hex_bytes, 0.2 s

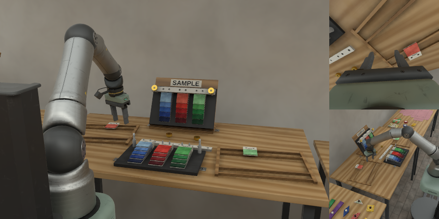R -198 456 1402, 10 99 10, -75 1 66, 60. Base. Camera 533, 0 28 96, 100 1 0

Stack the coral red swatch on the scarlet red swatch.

760A258A47A5880512747800800800
